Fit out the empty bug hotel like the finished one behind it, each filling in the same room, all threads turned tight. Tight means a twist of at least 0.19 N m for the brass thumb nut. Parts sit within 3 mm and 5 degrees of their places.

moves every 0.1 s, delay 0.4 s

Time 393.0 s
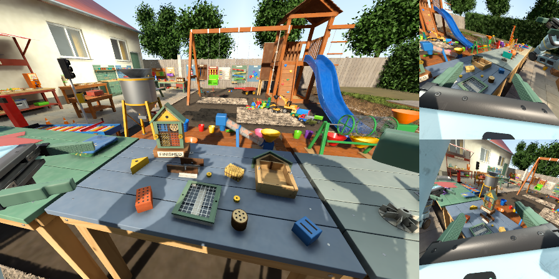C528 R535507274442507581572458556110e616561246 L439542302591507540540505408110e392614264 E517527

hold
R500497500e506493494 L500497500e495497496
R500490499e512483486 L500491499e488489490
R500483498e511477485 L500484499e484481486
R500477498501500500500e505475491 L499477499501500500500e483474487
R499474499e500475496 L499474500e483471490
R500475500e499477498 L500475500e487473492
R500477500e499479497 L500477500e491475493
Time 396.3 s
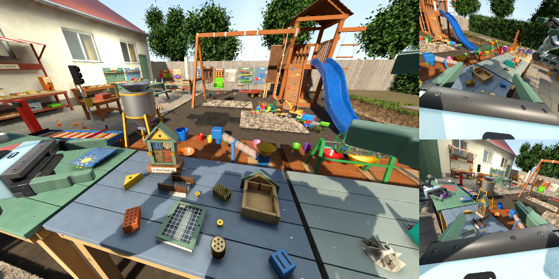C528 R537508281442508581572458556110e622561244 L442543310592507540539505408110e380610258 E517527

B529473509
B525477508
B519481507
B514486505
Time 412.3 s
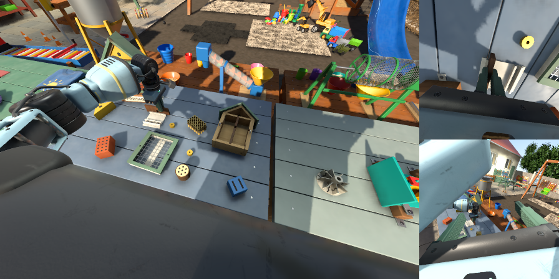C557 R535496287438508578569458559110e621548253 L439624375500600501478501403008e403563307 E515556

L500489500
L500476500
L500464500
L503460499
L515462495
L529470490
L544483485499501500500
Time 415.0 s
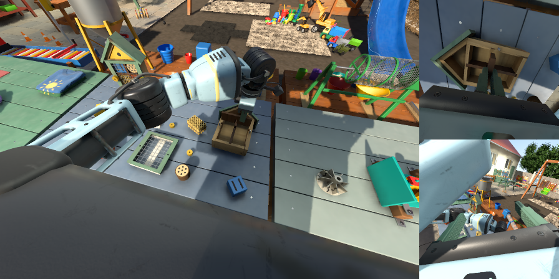C557 R535496287438508578569458559110e621548253 L532606343501600501468501405008e462557310 E515556

L500505501
L501510501
L501510500
L501507500
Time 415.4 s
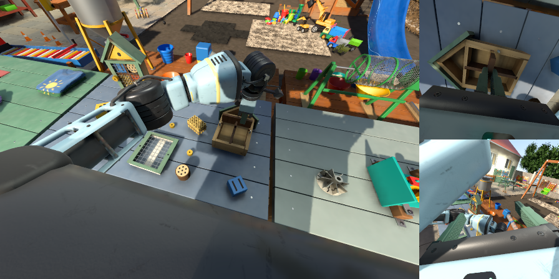C557 R535496287438508578569458559110e621548253 L533608342501600501468501405008e462558310 E515556

L500506500
L500507500
L500510500
L500514500
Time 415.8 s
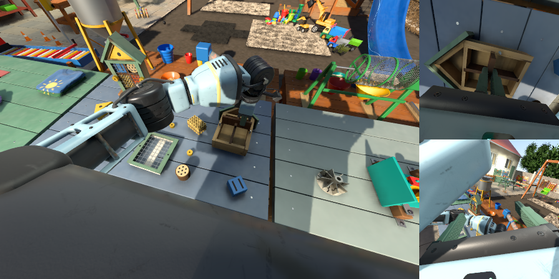C557 R535496287438508578569458559110e621548253 L533611343501600501468501405008e463559309 E515556

L500517500
L500517500
L500516500
L500512500
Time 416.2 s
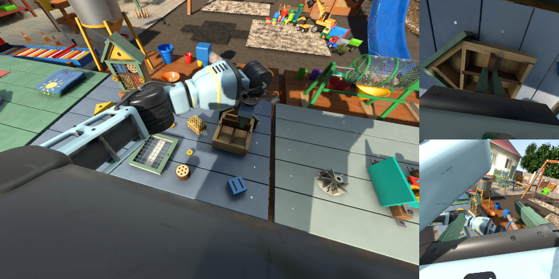C557 R535496287438508578569458559110e621548253 L533615343501600501468501405008e463561309 E515556

L500508500
L500504500
hold
L500502500500500500500
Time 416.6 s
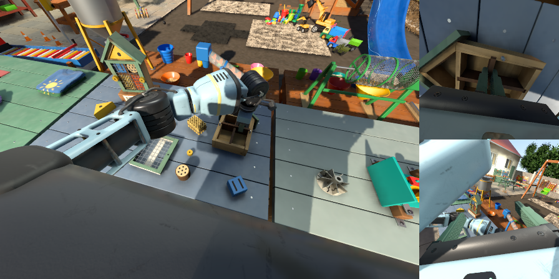C557 R535496287438508578569458559110e621548253 L533622343501600501468501405008e464564308 E515556

hold
hold
L499502500500500500512
hold
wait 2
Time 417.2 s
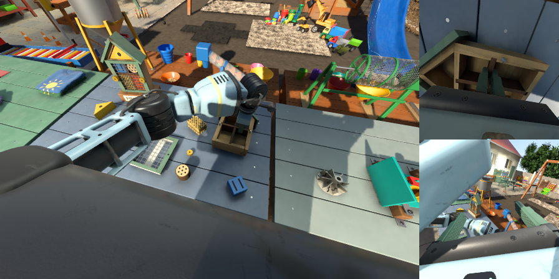C557 R535496287438508578569458559110e621549253 L533623343501600501468501405008e464565307 E515556

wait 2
L500487500
L499473501500499501503
L489465503501496501500
L476467506502491500507
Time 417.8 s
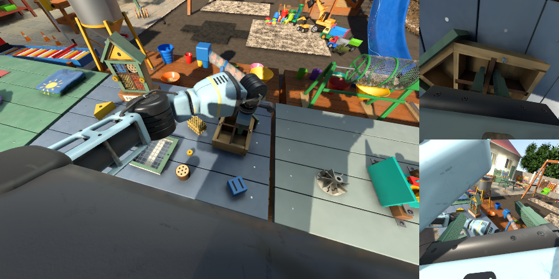C557 R535496287438508578569458559110e621548253 L533624343501600501468501405020e464565307 E515556

L458479511503485500500
L444493514503479500506e447507509
L437501516503477500500
L437502516504477500506
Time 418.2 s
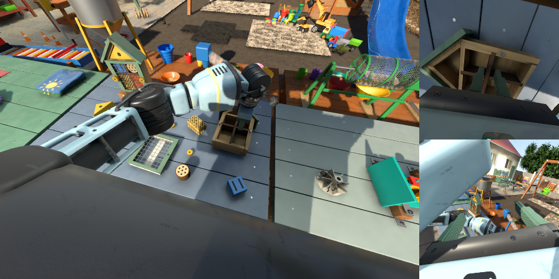C557 R535496287438508578569458559110e621548253 L531615343500600502470502404023e461561309 E515556

L437501515504477500500
L437501516504477500506
L437501516504477499500
L438501516504477499506
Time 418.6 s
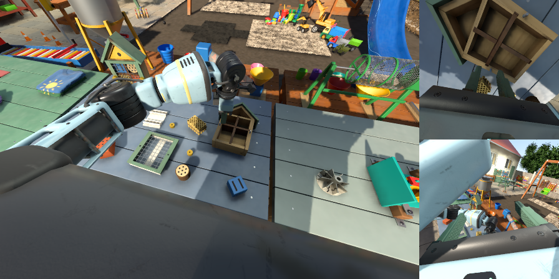C557 R535496287438508578569458559110e621549253 L510609349499600507498507400034e440562313 E515556

L438500516505477498500
L437501516505477498506
L437501516505477498500
L438501516505477497506
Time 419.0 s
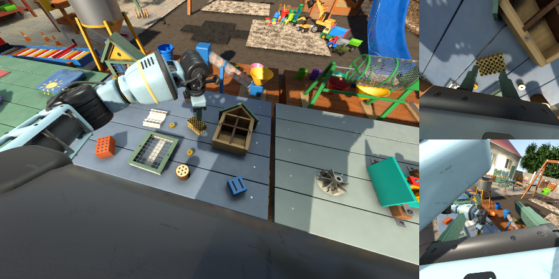C557 R535496287438508578569458559110e621549253 L482610355497599512532513406046e417563311 E515556

L438500516505477497500
L437501516505477497506
L438501516506478496500
L437501516506478496506
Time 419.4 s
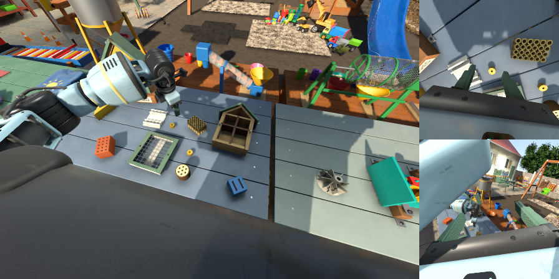C557 R535496287438508578569458559110e621549253 L455610362495598518562517424058e398563304 E515556

L437500516506478495500
L438500516506478495506
L438500516506478495500
L438500516506478495507
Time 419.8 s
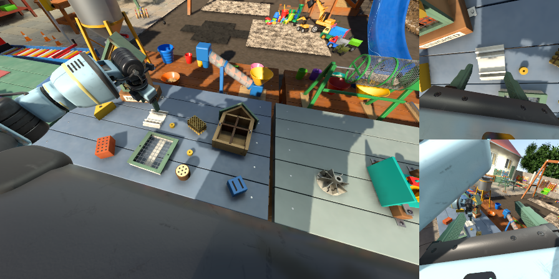C557 R535496287438508578569458559110e621549253 L428610369493597524585518450070e384561295 E515556

L438501516506478494500
L439500516506478494504
L444500514506480495500
L453500512505484496500
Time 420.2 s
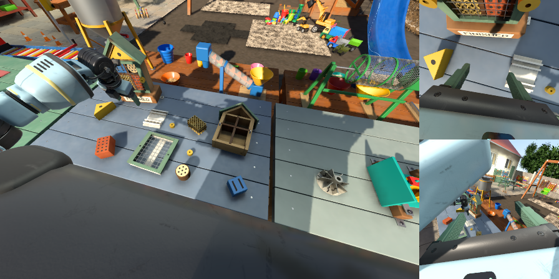C557 R535496287438508578569458559110e621549253 L401610376492595530597514482083e375559288 E515556

L468500508504489497500
L481500505503493498500
L488500503502496499500
L492500503501497499503
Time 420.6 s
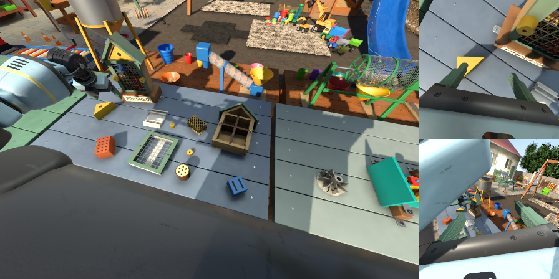C557 R535496287438508578569458559110e621549253 L375611382490593535599505515094e373558286 E515556

L495500502
L498500501
hold
hold
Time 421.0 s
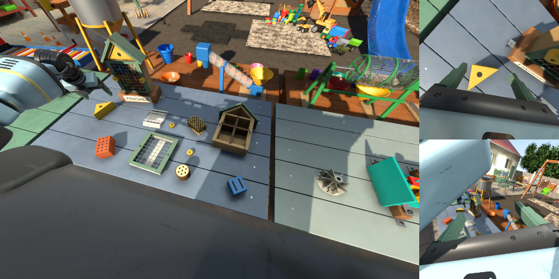C557 R535496287438508578569458559110e621549253 L365611384489592538596501527094e374558287 E515556

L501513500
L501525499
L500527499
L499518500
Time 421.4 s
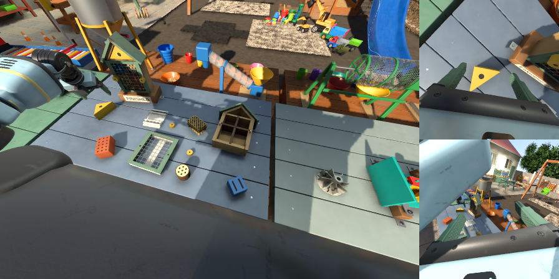C557 R535496287438508578569458559110e621549253 L363611385489592538596500529097e374558287 E515556

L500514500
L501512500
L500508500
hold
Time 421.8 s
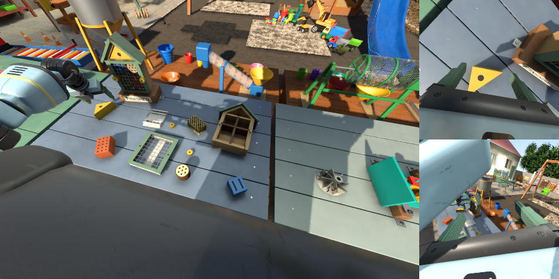C557 R535496287438508578569458559110e621549253 L364618385489592538596500528097e375561287 E515556

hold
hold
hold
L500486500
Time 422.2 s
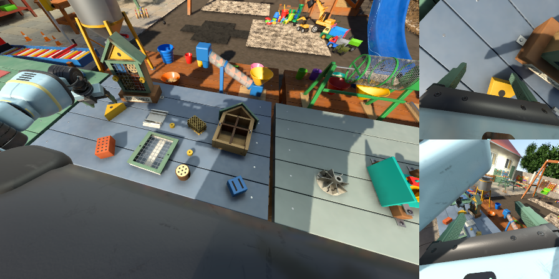C557 R535496287438508578569458559110e621549253 L364623385489592538596500528097e376563288 E515556

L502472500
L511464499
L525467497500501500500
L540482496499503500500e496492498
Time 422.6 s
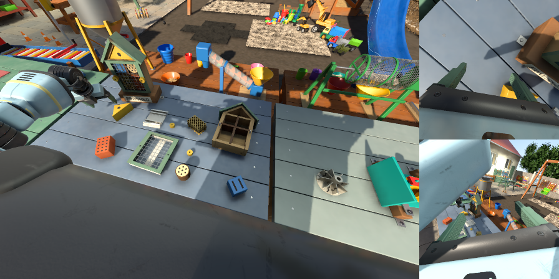C557 R535496287438508578569458559110e621549253 L364623385489592538596500528097e376563288 E515556

L549498495499503500500
L542505496500502500500
L528504497500502500500
L514502499
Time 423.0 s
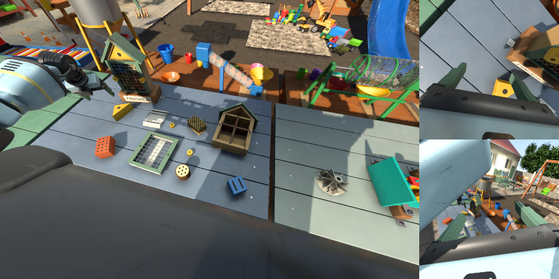C557 R535496287438508578569458559110e621549253 L367612384489592538596500528097e373558286 E515556

L507501499
hold
hold
hold
